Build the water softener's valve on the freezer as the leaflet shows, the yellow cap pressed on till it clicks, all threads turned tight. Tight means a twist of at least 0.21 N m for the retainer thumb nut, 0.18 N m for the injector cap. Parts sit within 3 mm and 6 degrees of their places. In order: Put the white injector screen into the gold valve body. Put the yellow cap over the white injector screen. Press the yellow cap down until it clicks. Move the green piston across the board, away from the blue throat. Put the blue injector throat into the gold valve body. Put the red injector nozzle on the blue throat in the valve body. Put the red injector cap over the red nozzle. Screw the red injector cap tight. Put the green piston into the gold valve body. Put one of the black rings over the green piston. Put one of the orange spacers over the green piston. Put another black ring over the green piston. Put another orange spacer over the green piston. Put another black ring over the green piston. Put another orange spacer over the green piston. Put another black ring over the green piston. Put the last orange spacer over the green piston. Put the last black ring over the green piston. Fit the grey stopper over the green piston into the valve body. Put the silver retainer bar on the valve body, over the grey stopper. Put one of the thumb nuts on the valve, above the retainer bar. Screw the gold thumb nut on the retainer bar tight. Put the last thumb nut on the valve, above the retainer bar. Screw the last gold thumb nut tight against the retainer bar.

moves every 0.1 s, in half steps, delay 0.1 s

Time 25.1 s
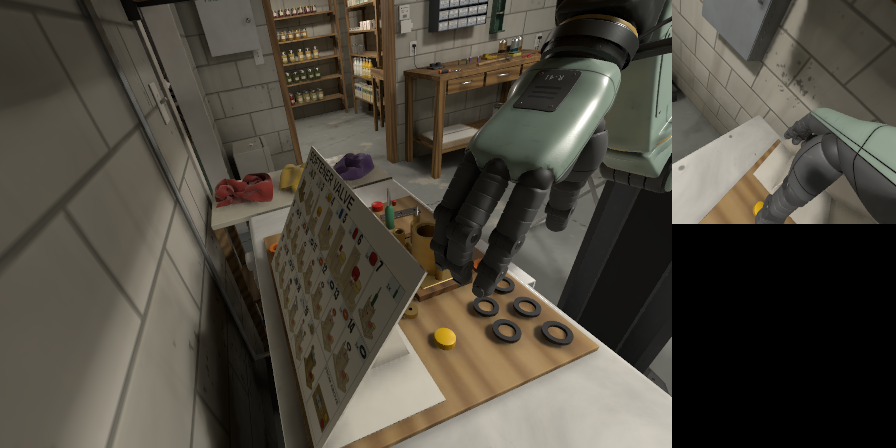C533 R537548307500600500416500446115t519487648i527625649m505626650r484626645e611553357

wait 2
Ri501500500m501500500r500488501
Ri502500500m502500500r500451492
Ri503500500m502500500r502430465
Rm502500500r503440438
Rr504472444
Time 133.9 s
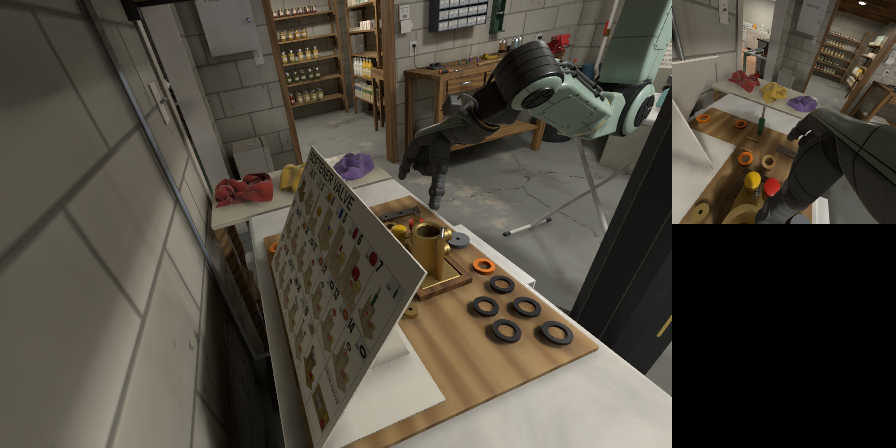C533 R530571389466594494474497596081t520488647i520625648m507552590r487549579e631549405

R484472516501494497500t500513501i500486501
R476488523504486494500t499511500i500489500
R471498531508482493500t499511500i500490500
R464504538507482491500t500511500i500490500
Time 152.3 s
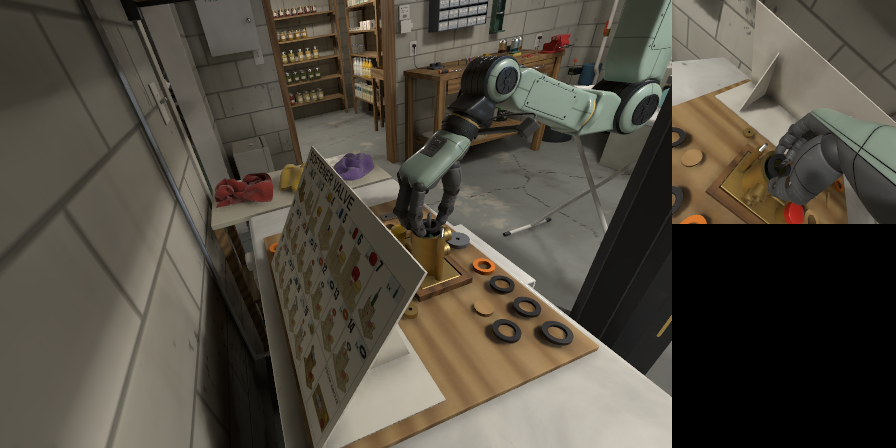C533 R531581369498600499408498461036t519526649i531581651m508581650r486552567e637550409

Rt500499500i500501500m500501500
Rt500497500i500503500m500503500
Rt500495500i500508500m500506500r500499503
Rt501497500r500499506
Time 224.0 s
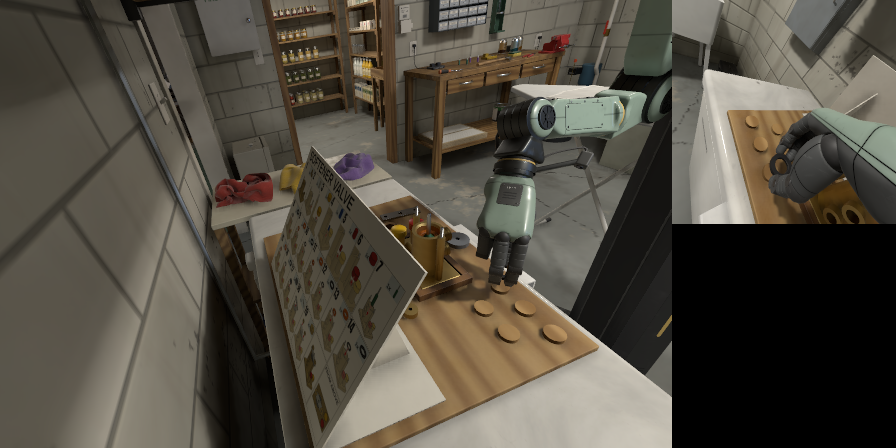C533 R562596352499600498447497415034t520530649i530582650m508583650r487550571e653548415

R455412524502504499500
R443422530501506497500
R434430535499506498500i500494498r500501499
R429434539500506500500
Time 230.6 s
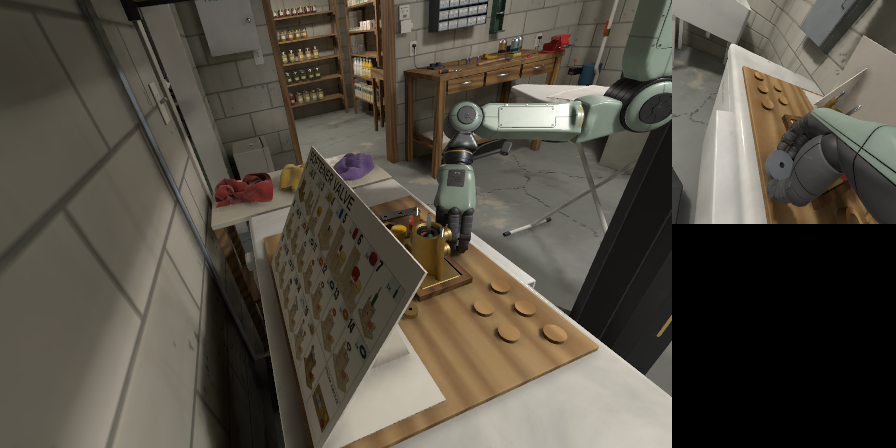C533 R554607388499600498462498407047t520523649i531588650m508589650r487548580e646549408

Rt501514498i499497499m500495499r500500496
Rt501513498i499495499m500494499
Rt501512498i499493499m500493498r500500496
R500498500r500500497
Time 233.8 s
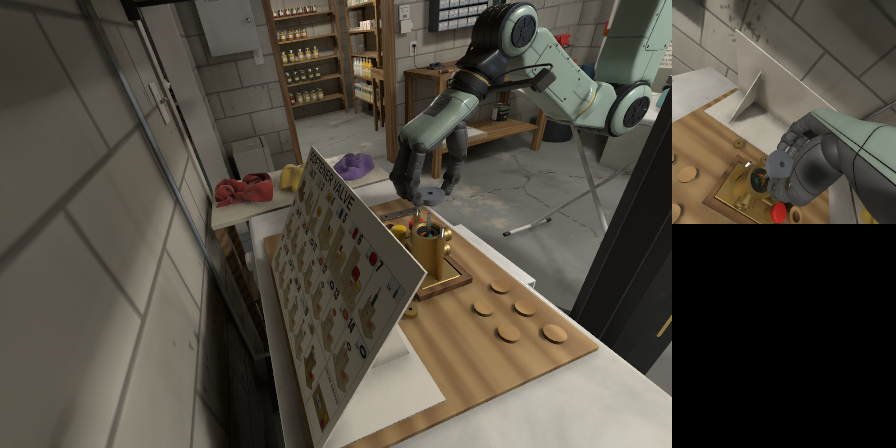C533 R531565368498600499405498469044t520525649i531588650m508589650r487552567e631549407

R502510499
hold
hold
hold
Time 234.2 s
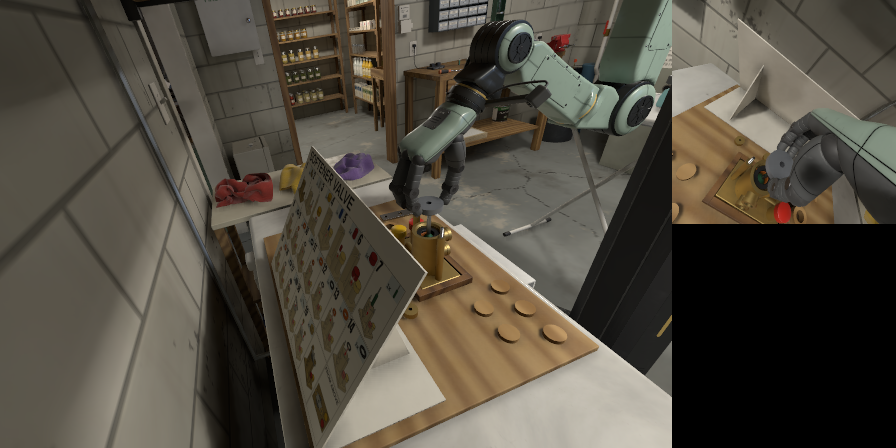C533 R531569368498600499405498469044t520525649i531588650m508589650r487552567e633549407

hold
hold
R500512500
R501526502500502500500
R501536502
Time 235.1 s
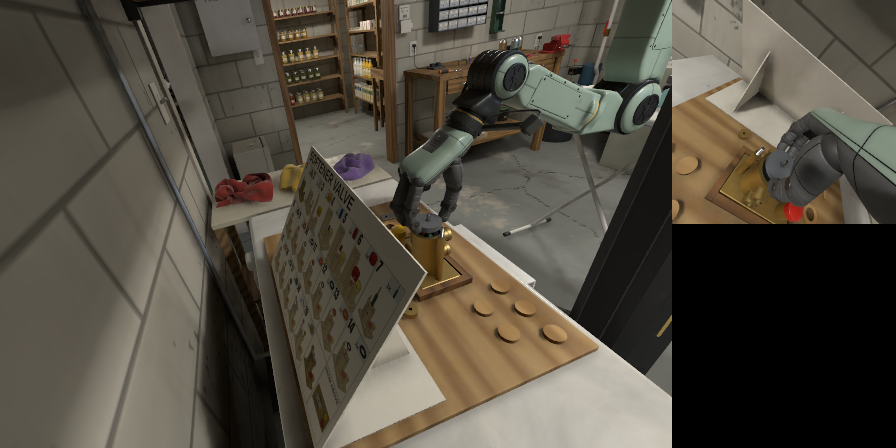C533 R531579369498600499405498470044t520525649i531588650m508589649r487552567e637550409

hold
hold
Rt501509499i499495499m500495499
Rt500503500i500498500m500498500
Rt500499500i500501500m500501500
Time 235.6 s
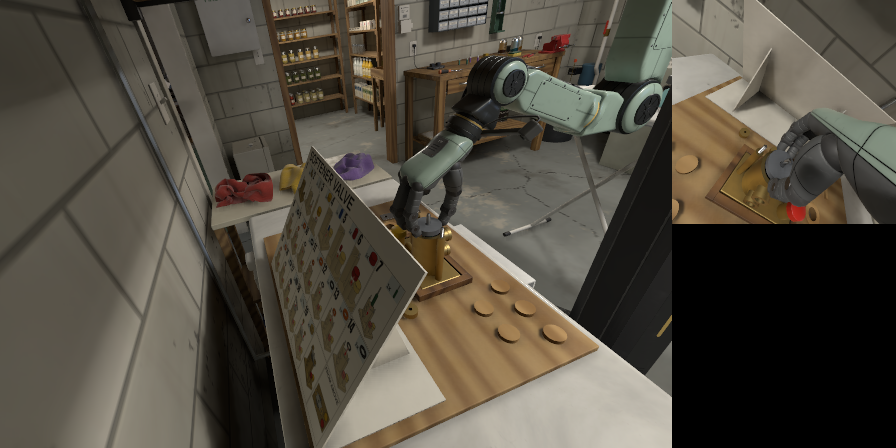C533 R531581369498600499405498470044t520525649i531588650m508589650r487552567e637550409

hold
Ri500501500m500501500
Rt500499500i500501500m500501500
Rt500497500i500503500m500503500
Rt500493500i500506500m500506500r500498503
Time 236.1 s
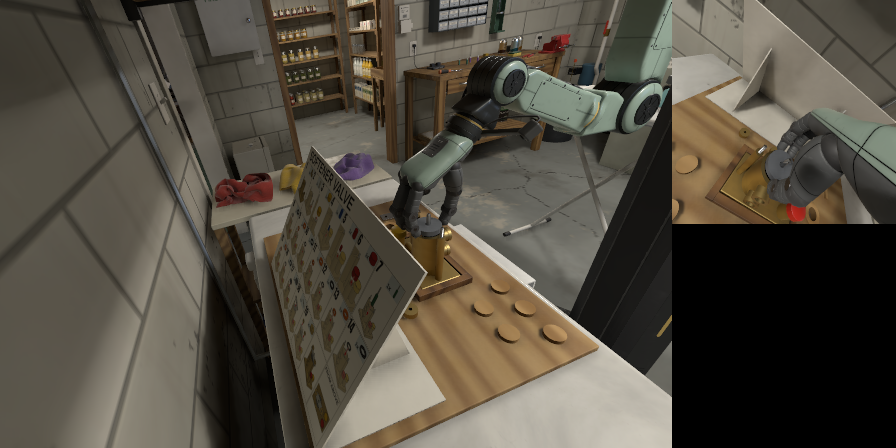C533 R531581369498600499405498470048t519523649i531590650m508591650r487552567e637550409

Rt500495500i500504500m500504500r500497507
Rm500501500r500497508
R500496500r500498507
R500474500r500500505
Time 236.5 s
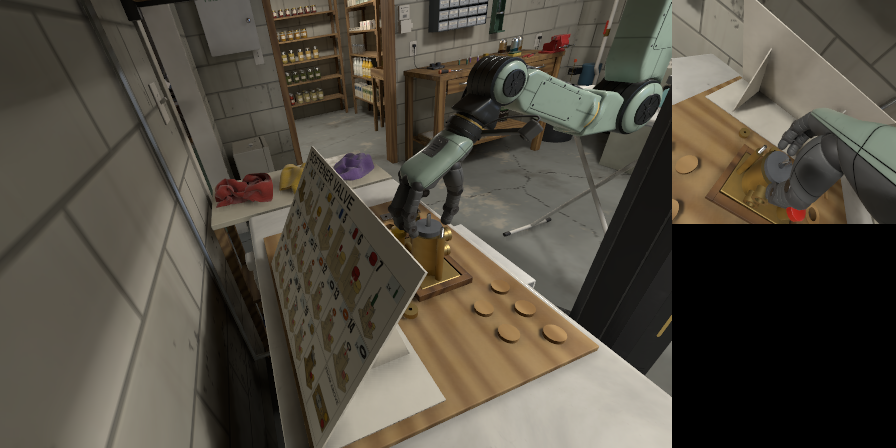C533 R531581369498600499405498470058t519518649i531595650m508595650r487549574e637550409

R500452500r500500504
R500446500
R500450500
R500472500
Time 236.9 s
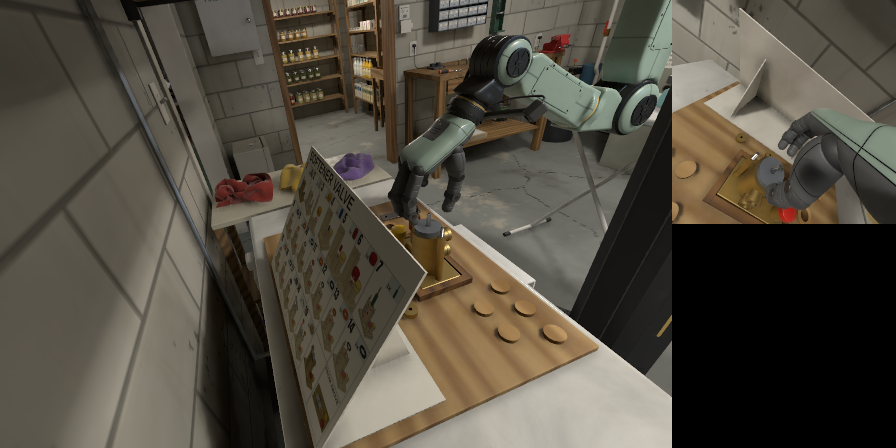C533 R531572369497600499405497470058t519517649i531595650m508594650r487548579e635550408

R500492500
hold
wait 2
Rt500497501i499505501m500495498
Rt500488502i496515502m499476485
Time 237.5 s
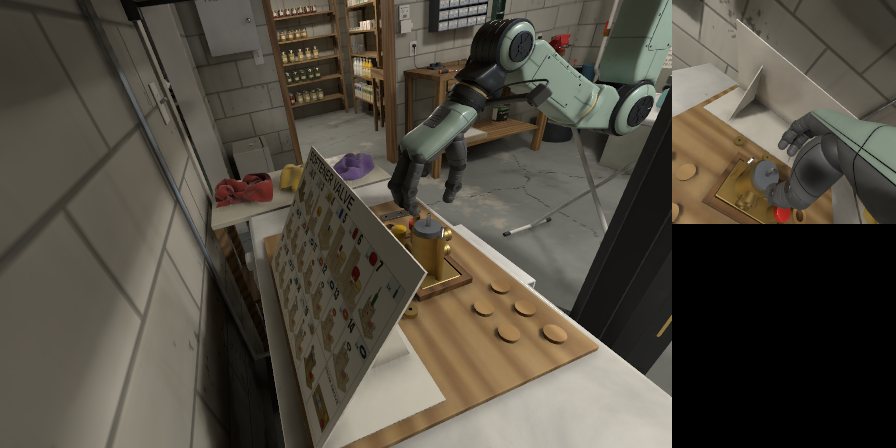C533 R531568369498600499405498470058t519517649i531595650m508594650r487548579e633549407

Rt500478500i492524500m499461462
Rt500475498i491521498m500467451
Rt500481497i493515496m501483462
Rm501496478
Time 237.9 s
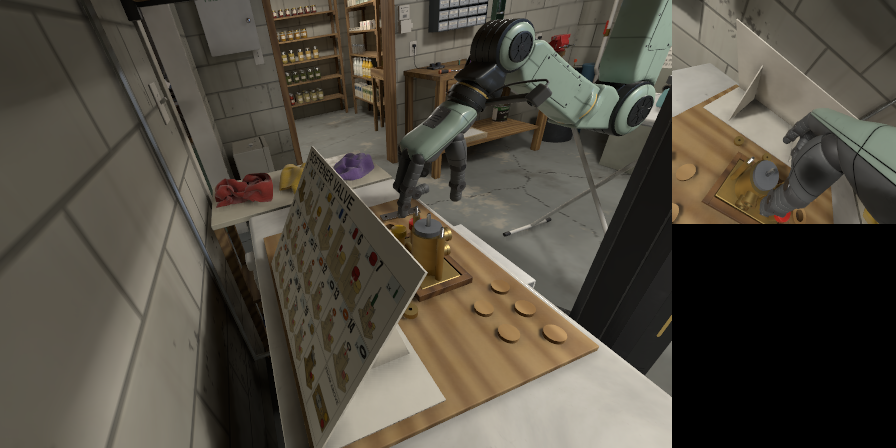C533 R531568369498600499405498470071t519497650i523618651m507556613r487548579e633549407

Rm500499490
hold
Rm500500498
hold
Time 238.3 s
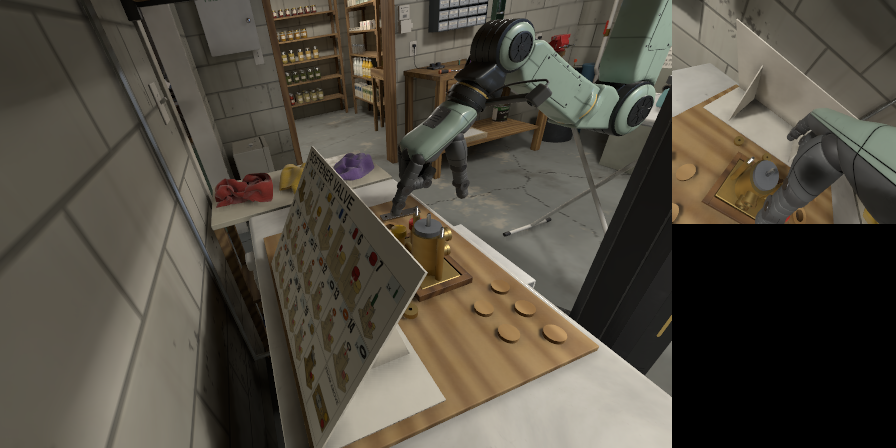C533 R531568369498600499405498470082t519487647i520625648m507552590r487548579e633549407

R501500502500498500500t500502501i499491502
R498506511500492500500t500505501i499488502
R498514524500482500500t500509501i500486501
R496522537502474499500t500511501i500488500
R494526544502468499500t500510500i500489500
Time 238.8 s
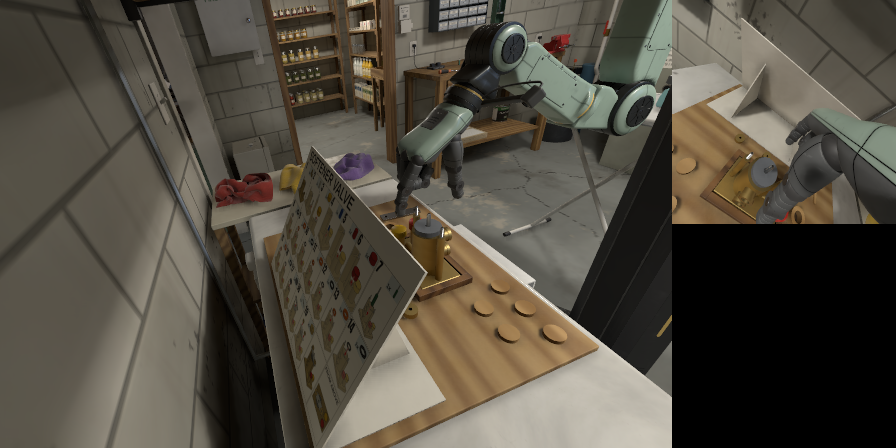C533 R531570371498600499407498463072t519491648i519613650m508552590r487548579e633550408

R495528546500466500500t500507499i500490495
R495528548500466500500t500505499i500489490
R495528548500466500500t500507500i502490485
R495528546500466500500t500508499i502491485
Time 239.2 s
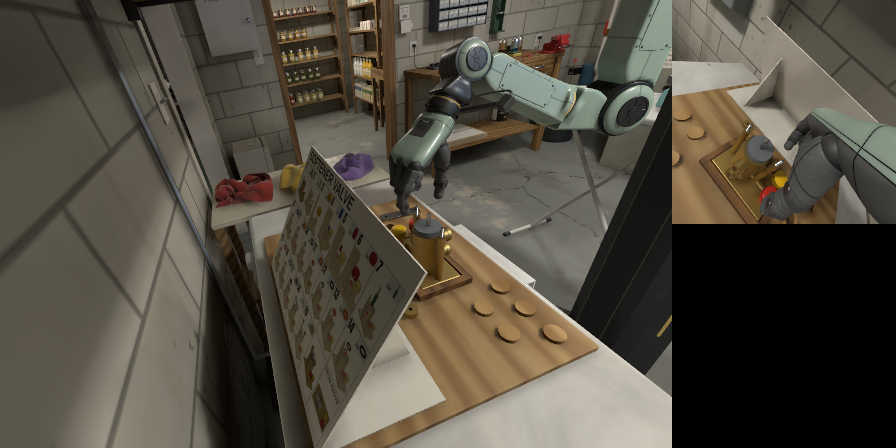C533 R530576381498600499420498441053t519502649i520598645m508552590r487548579e632549409

R495528546502466499500t500509495i502491491
R494528549501466497500t501510488i501497496
R494528549501466497500t502511483i501497499
R495528546502466499500t502511485
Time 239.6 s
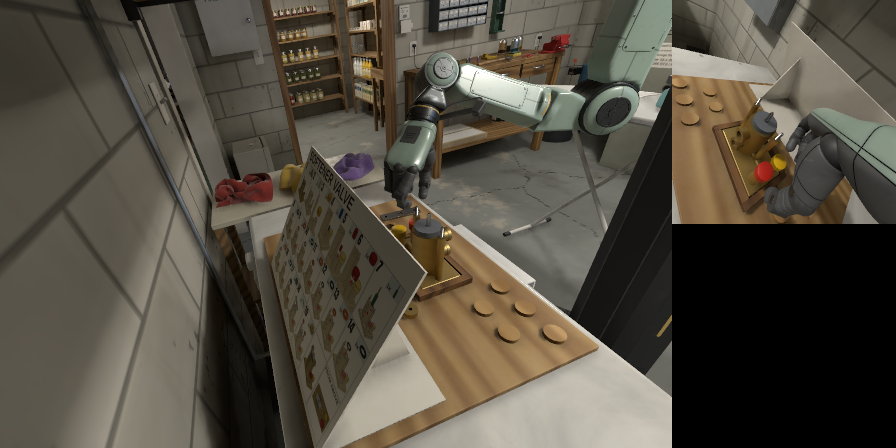C533 R528582392499600499438498421036t520514644i522587631m508552590r487548579e626549410

R495528546502466499500t501508494i500499500
R495528548502466499500t499500503i500496500m500500499r500500499
R495528548502466499500t500498500i500499500r500500501
R495528546502466499500t501501497
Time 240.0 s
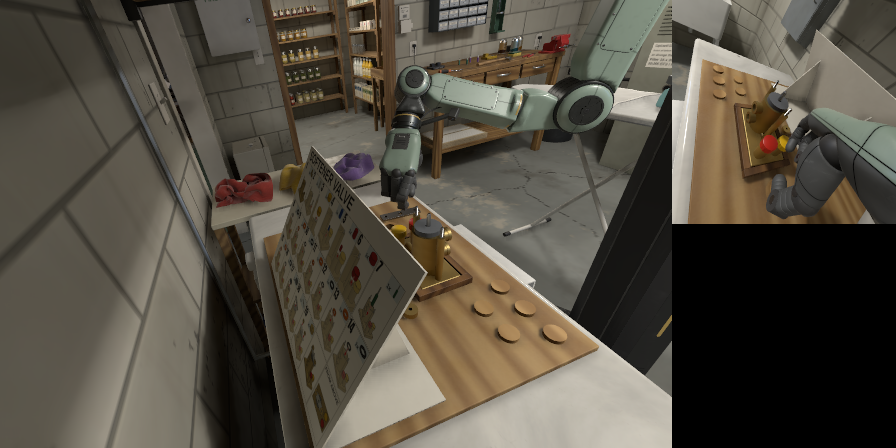C533 R527589403499600499461499408025t521525632i522585630m508552590r487548579e617547414

R495528546502466499500r500500501
R495528548502466499500t501503497i500501500
R495528548502466499500t500502499i500499500
R495528546502466499500i500501500
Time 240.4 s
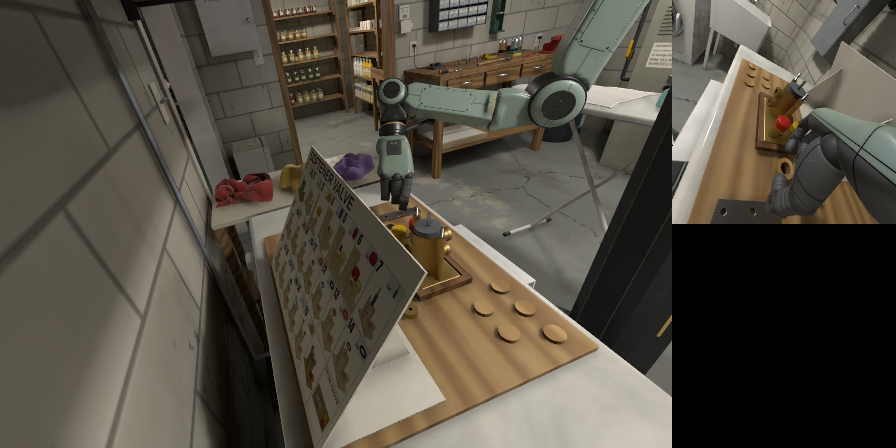C533 R526595413499600500487499401023t522526629i523585630m508552589r487548580e607544419

R495526546501466497500t500501500m500500501
R494524544502468499500i500501500
R495520534502476499500
R499512522502484499500
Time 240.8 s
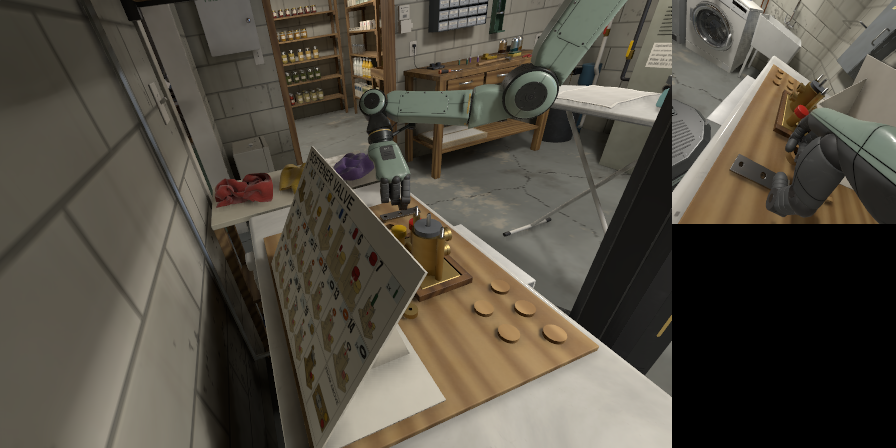C533 R525602424500600500514500401022t522527629i523585630m508552590r487548580e596539424

R499504511
R501502502500498500500
hold
hold
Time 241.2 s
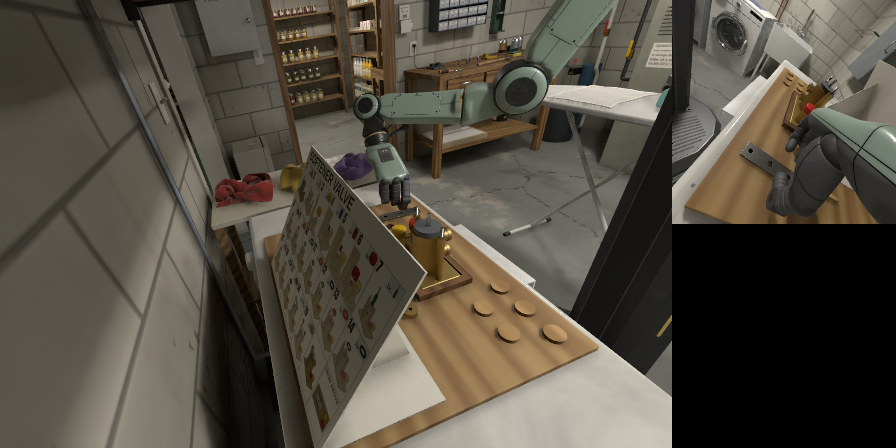C533 R525603427500600500521500402022t522527629i523585630m508552590r487548580e593538426

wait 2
R510510499
R518524498
R518530498
R514532497
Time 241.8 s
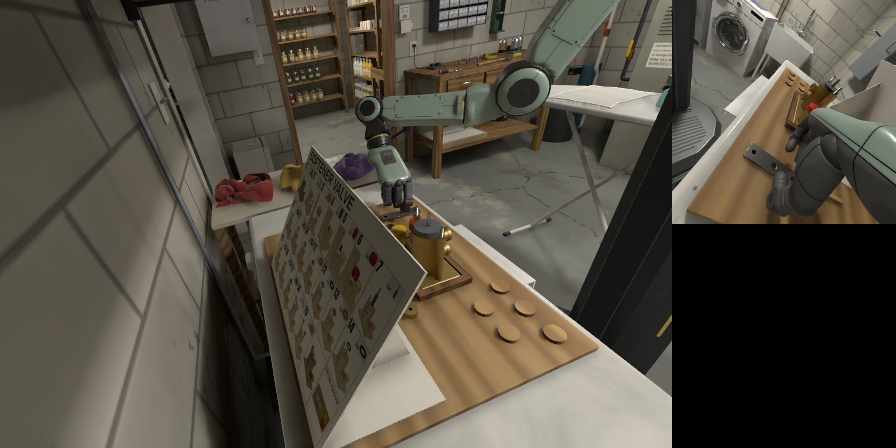C533 R526606426500600500521500402022t522527629i523585630m508552590r487548580e595539425

R508530497
R502526499
R500516500
hold
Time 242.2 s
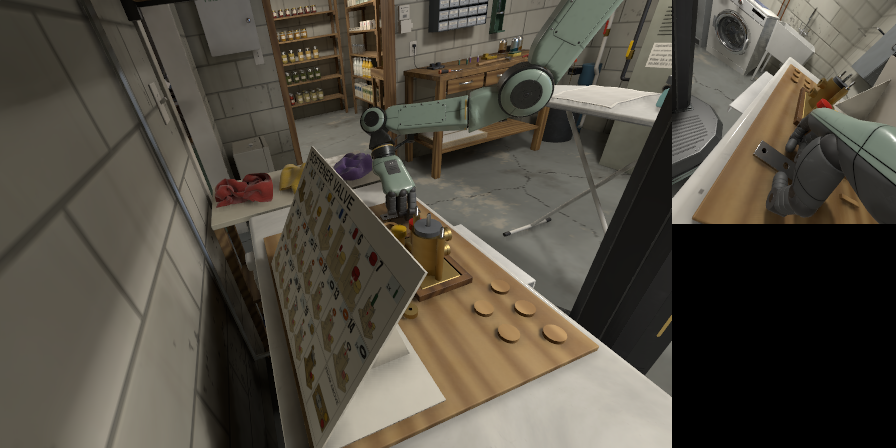C533 R528613426500600500521500402022t522527629i523585630m508552590r487548580e595539425

R501504502t500502500i500499501
Rt500505500i500496501
hold
hold
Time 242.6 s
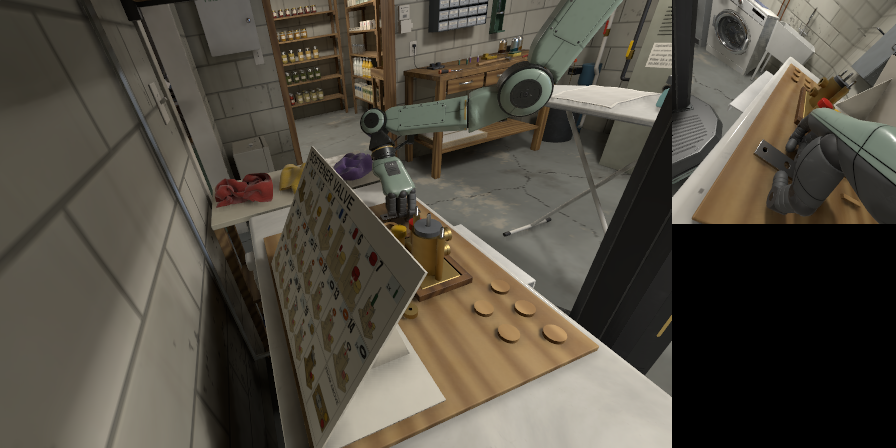C533 R528613426500600499521499402019t522530629i523585630m508552590r487548580e595539425

Rt500502500i501495500
Rt500497500
hold
Ri500496501
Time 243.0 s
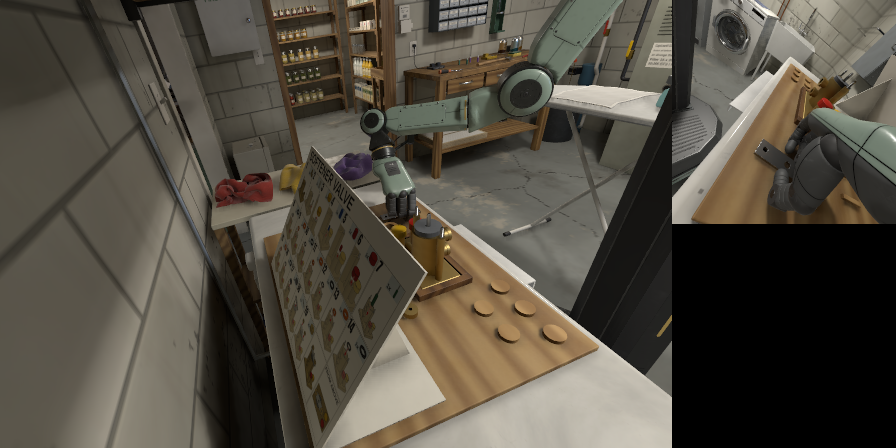C533 R528613426500600499521499402017t522531629i523582630m508552590r487548580e595539425

Ri500496501
Ri500496501
Rt500499500i501495500
hold
Ri501495500
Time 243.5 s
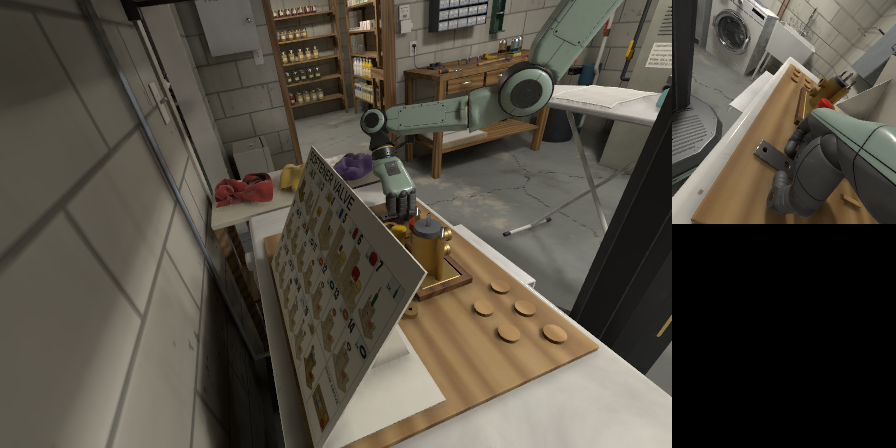C533 R528613426500600500521500402018t522529629i523579630m508552590r487548580e595539425

hold
Ri500496501
Rt500502500i500498500m500500499r500500499
Rt501508498i501494498m500500497r500500497
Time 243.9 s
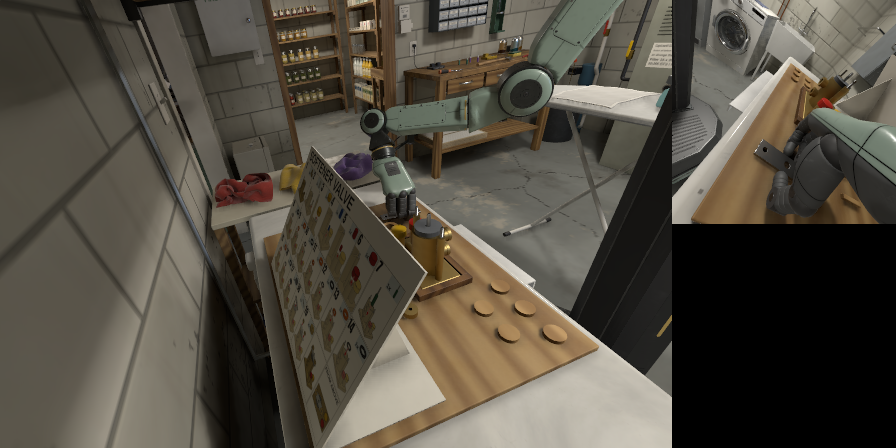C533 R528613426500600500521500402017t522528629i524576630m508552590r487548580e595539425

Rt501512496i502490495m500499496r500500496
Rt501511496i502490495m500500496r500500496
Rt501512496i502488495m500500496r500500496
R500502500i502487495m500500496r500500497
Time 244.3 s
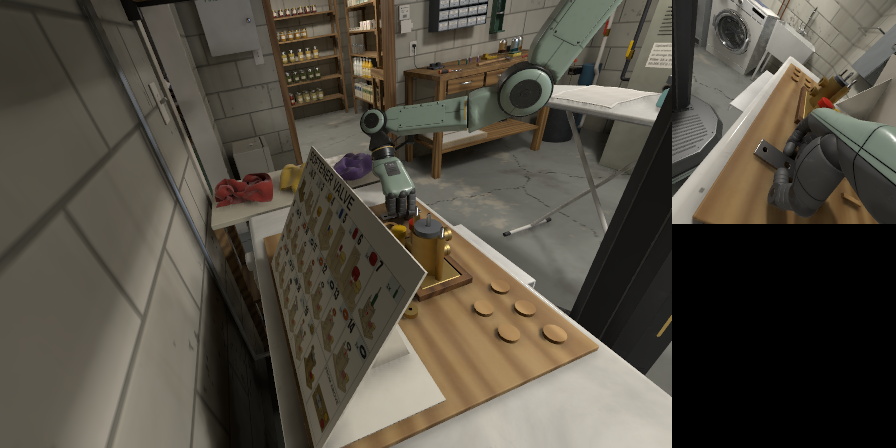C533 R528613426500600500521500402011t523533628i524575630m508552585r487548576e595539425

R500496500t500511496m500500496r500500497
R500488500m500500496r500501497
R500482500
R502480499t500511494m501500496r500501497
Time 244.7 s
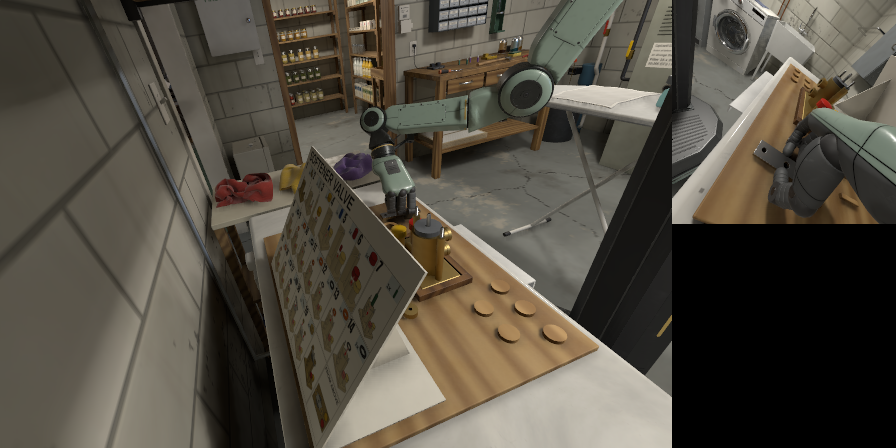C533 R528611426500600500521500402011t523534629i525575631m508552580r487549572e596539425

R501474496500504500500
R501470489500508500500m500501497r500501497
R501470478500514500500
R500468470500522500500
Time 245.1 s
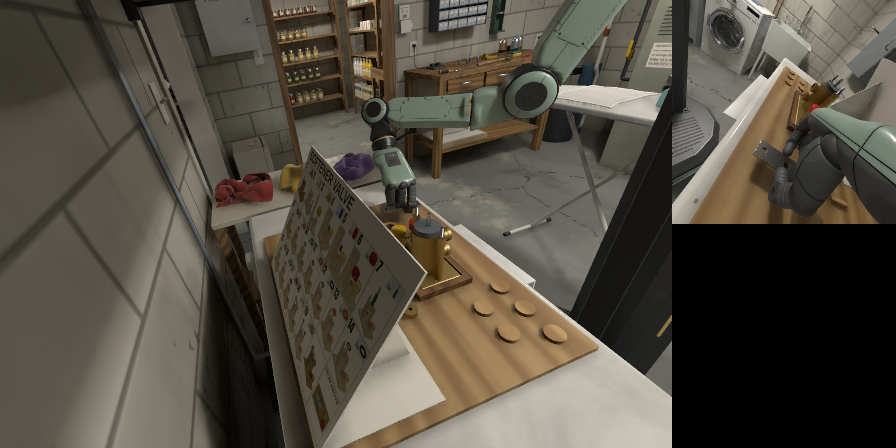C533 R528606424500600500516500401011t523534629i524575631m508553577r487550569e598540424

R501462460500530500500i502486493m500501499r500501499
R502456451500534500500
R501454449500536500500
R501454449498536501500
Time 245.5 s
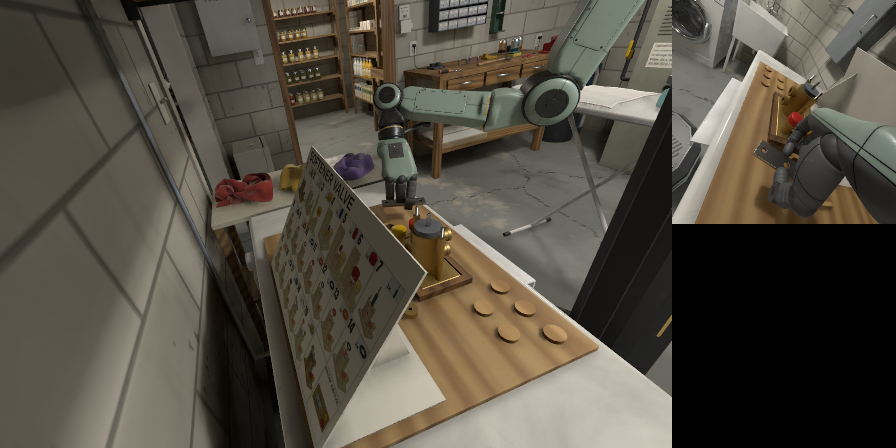C533 R529597415500600501493501400011t523534629i524575631m508554576r487551567e606544420

R501456449498536501500
R502456451498536501500
R502454451498536501500
R502454451500536500500
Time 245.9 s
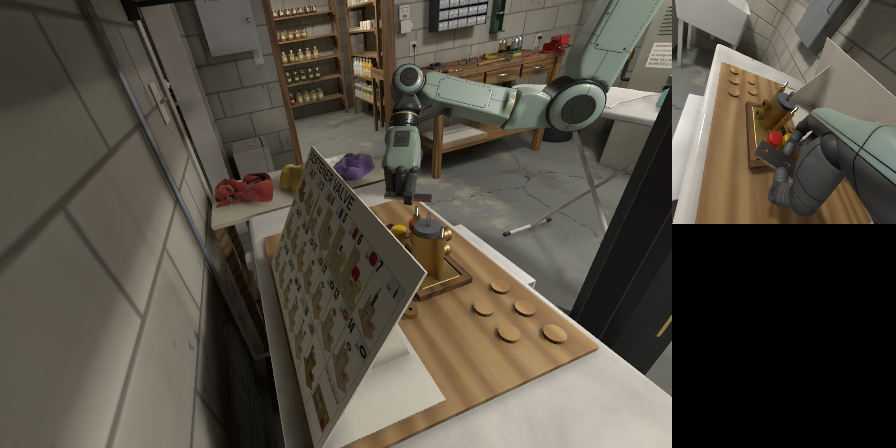C533 R529586404500600500465500406011t523534629i524575631m508554576r487551567e615547415

R501454449500538500500
R501454449498538501500
R501454449498536501500
R501454449500536500500
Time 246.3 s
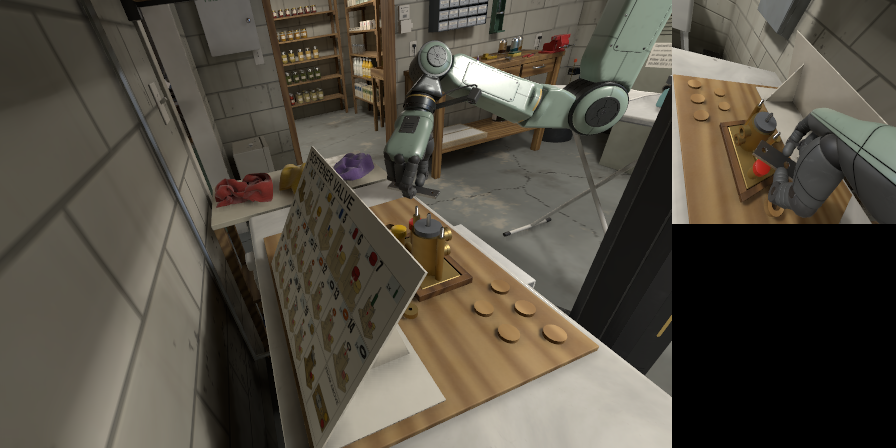C533 R529576392500600501440501420011t523534629i524575631m508554576r487551567e623549411

R502454451500536500500
R501454449498536501500
R501454449498536501500
R501456453500536500500
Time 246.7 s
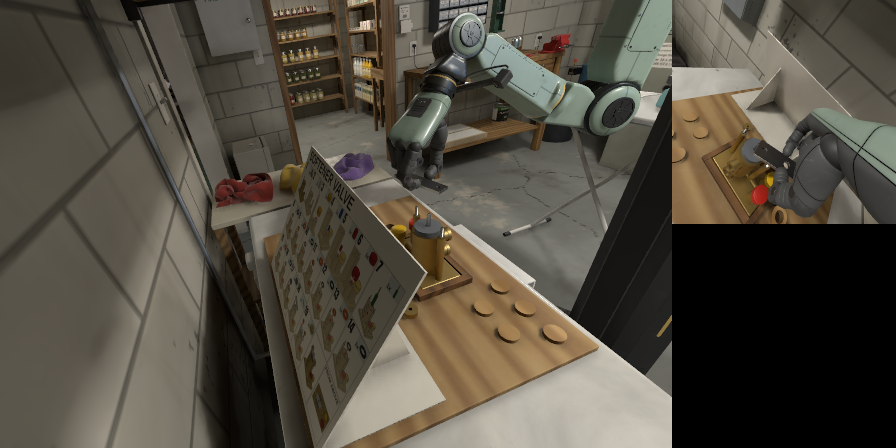C533 R530566381500600501420500440011t523534629i524575631m508554576r487551567e626549409

R501466461500536500500
R502478468498532501500
R502490474498526501500
R501504478501520502500
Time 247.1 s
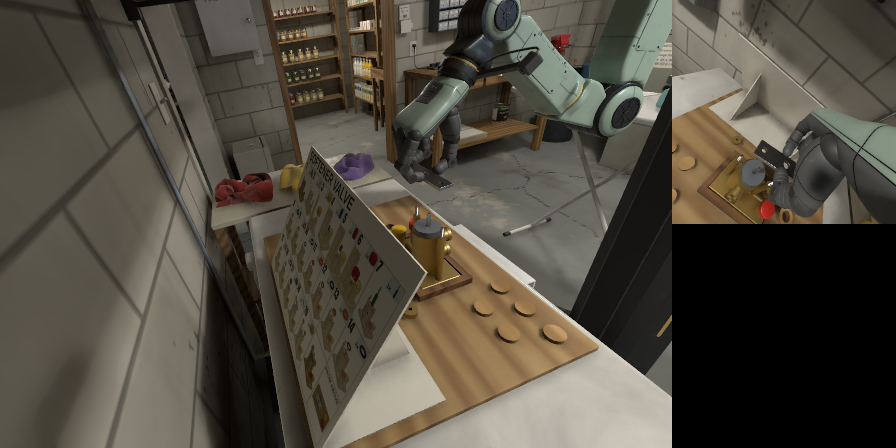C533 R530559372500600500407500463011t523534629i524575631m508554576r487551567e626549406

R501536478500510500500
R500562481
R501566489
R501554496
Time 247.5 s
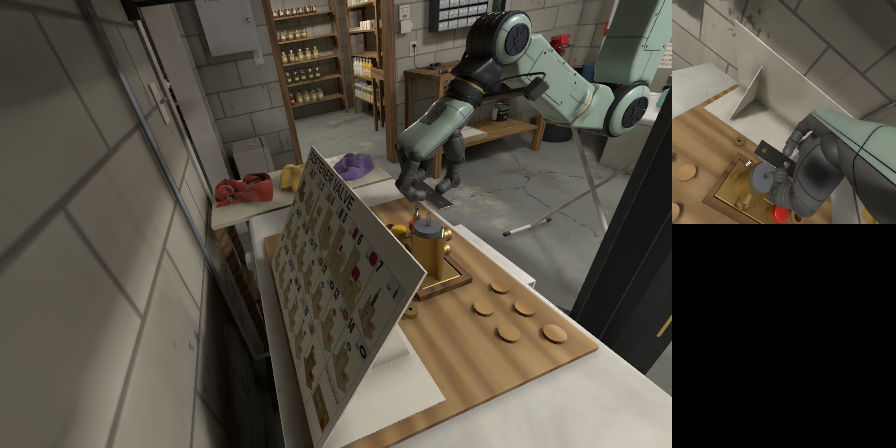C533 R530568368500600500405500470011t523534629i524575631m508554575r487551567e629549406

R500530500
hold
hold
hold
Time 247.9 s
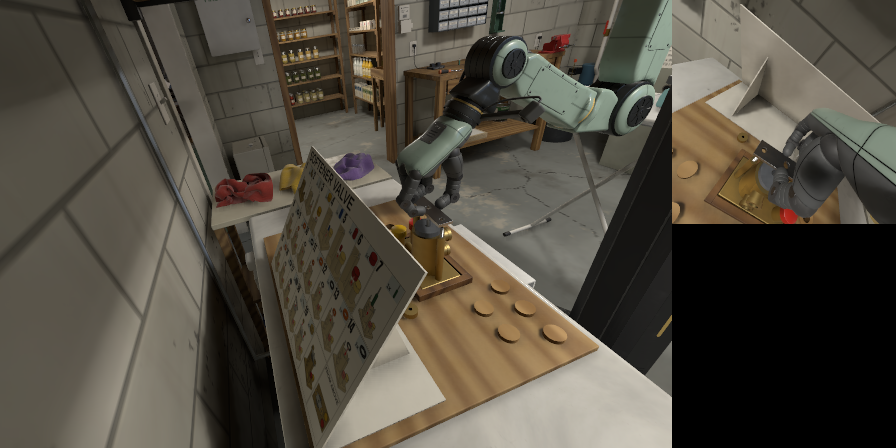C533 R530574368500600500405500470011t523534629i524575631m508554575r487551567e633549407

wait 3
R503508501
R504518501500498500500
R502522499
R500520500
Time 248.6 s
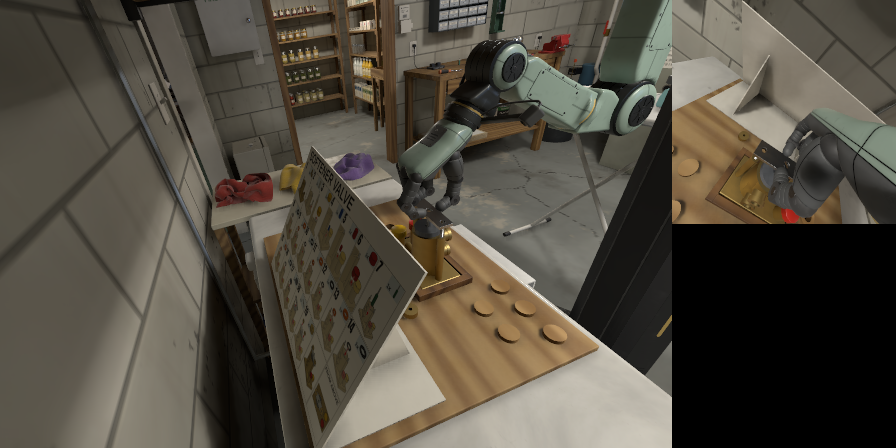C533 R531576368500600500405500469011t523534629i524575631m508554575r487551567e634550408

R502512499
R502504499
hold
hold
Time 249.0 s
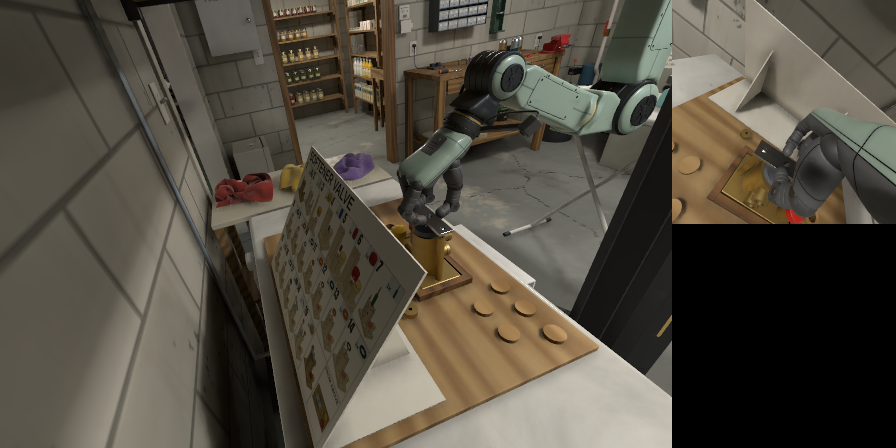C533 R531579368500600500405500469011t523534629i524575631m508554575r487551567e635550408

R500508500
R498516501
R500518500
R501516502
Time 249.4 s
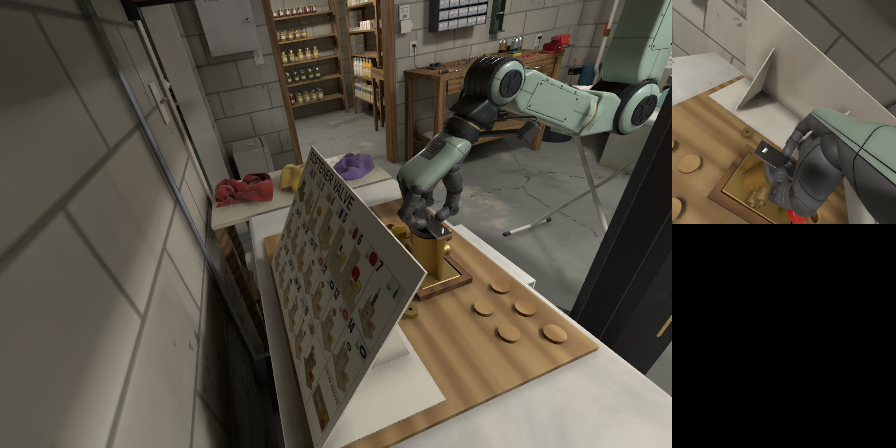C533 R531582368500600500405500469011t523534629i524575631m508554575r487551567e635550408

R501510502
R500502500
hold
hold
Rt500505498i501493497
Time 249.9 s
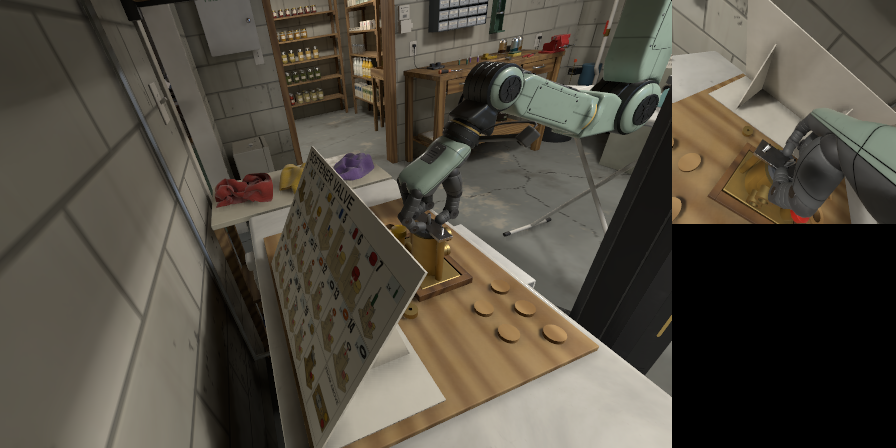C533 R531583368500600500405500469011t523534629i524575631m508554575r487551567e636550409

R500504500t500501500i500499500
Rt500499500i500501500
hold
Rt500498500i500501500
Rt500498500i500502500
Rt500494501i499506500m500500501r500500501
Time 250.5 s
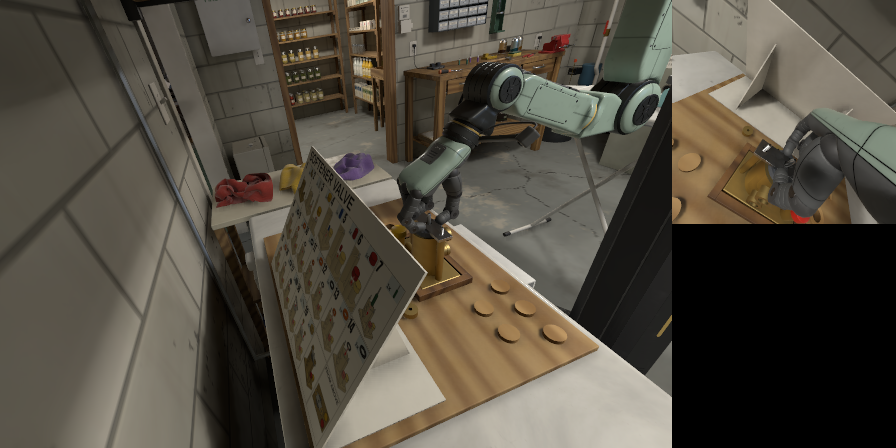C533 R531583368500600500405500469013t523533629i524576631m508554575r487551567e636550409

Rt500492500i498511500m500499506r500498506
Rt499492500i497511500m500499507
Ri498508500m500500507r500499506
R500492500t499500500i499502501m500499509r500499508
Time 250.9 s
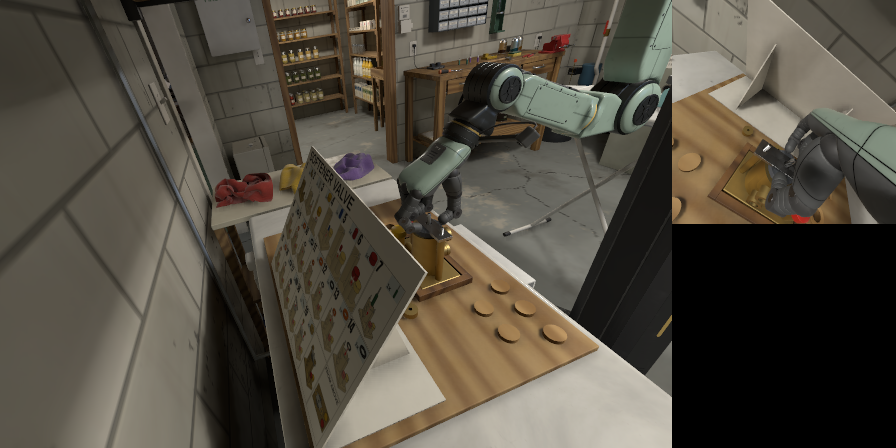C533 R531583368500600500405500469024t523526629i523585630m508553580r487550572e636550409

R500476500t499502500i500497500r500499506
R500458500t500508498i501492498m500499502r500500501
R500444500t501512497i502488496m500500496r500500496
R500444500t500502500i500499500m500500501r500500501
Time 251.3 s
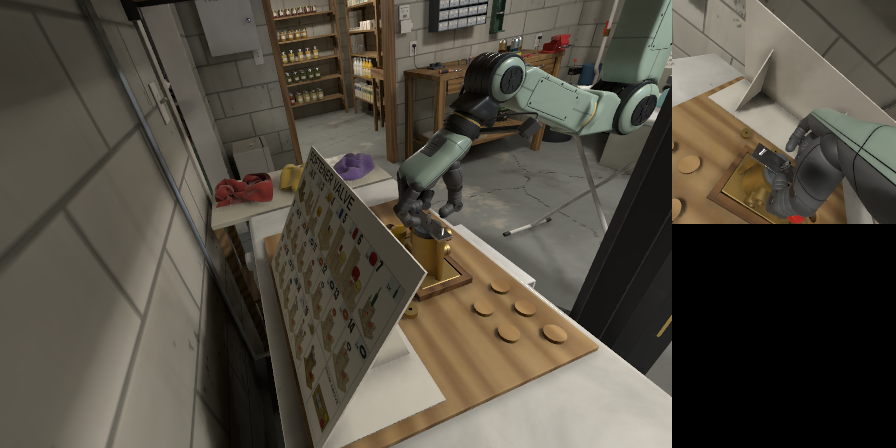C533 R531578368500600500405500469022t522527629i523584630m508552589r487549579e635550408

R500458500t500500501i500500501m500500502r500500502
R500474500t500495502i499506503m500500504r500500504
R500490500
hold
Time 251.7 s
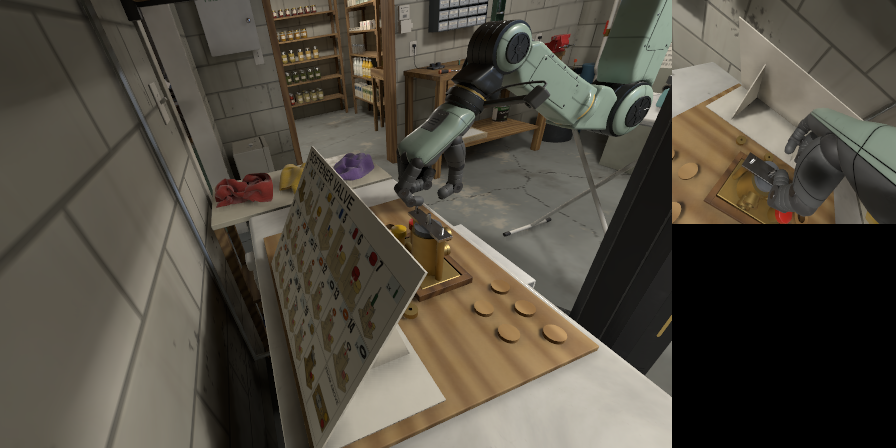C533 R531569368500600500405500469017t522531628i523582630m508552589r487549579e631549407

R500500500i500501500
hold
Rt500499501i500501502
Rt500493509i500509511m499502513
Rt501481518i501525519m498514537
Rt499469518i505534515m499548555
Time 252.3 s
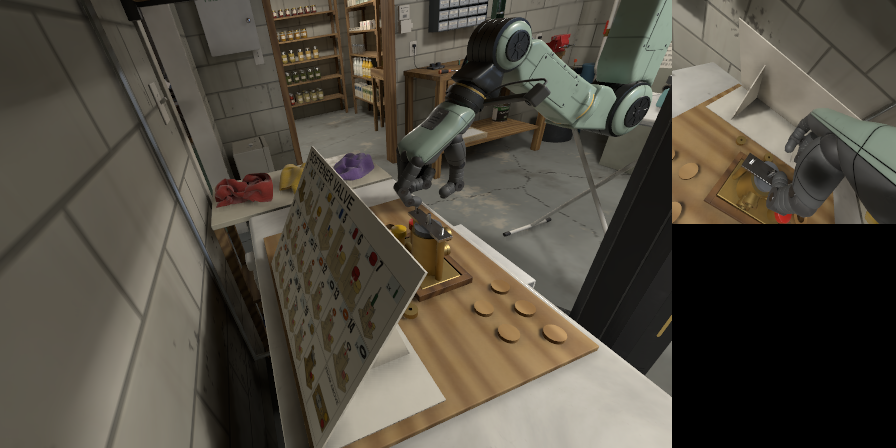C533 R531569368500600500405500469023t522527631i522587635m508552593r487549580e631549407

Rt499469510i508528506m501563545
Rt498477501m502552521
Rt498489498i504505499m502528502
Ri501502500m501515500
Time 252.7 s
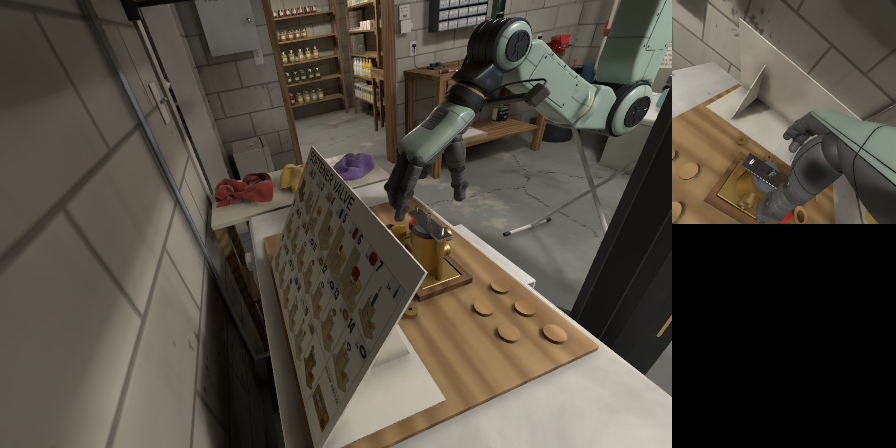C533 R531569368500600500405500469106t522492649i529623650m508611650r487549580e631549407

Rm500509500
hold
hold
hold
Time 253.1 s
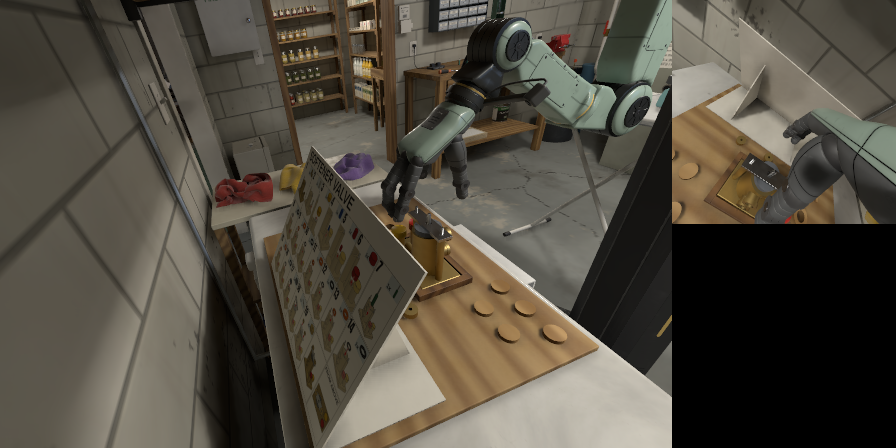C533 R531569368500600500405500469115t520487648i530625649m508626650r487549580e631549407

R500474500t499506501i500496501m500498500
R499446498t499510501i500492501m500495500
R496432493t499512501i500490501m500491500
R492436490502498499500t500511500i500490500m500490500
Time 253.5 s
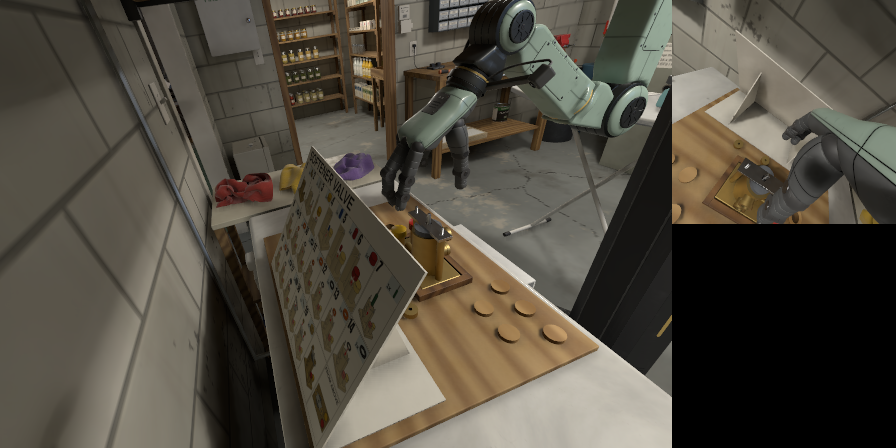C533 R531561367500600500405500469106t519495649i530619650m508622650r487549580e628549406

R492458488500490500500t500510500i500490500m500489500
R492486488500480500500t500511500i500490500m500489500
R492504490500472500500t500511500i500490500m500489500
R492514488500468500500t500511500i500490500m500489500
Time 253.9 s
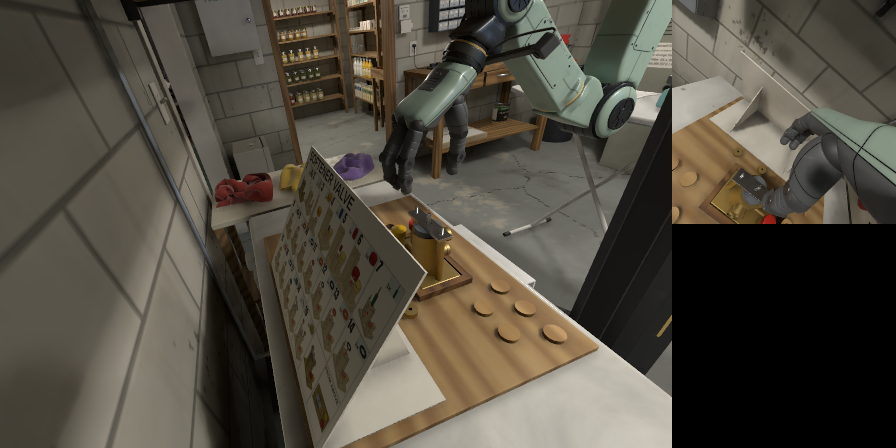C533 R529554365499600500409500459079t519508649i530606650m508609650r487549580e620548403

R488524483497466499500t500510500i500490500m500489500
R484534478497464499500t500509500i500490500m500489500
R483538476498464501500t500509500i500490500m500489500
R484536478498466501500t500509500i500489500m500489500
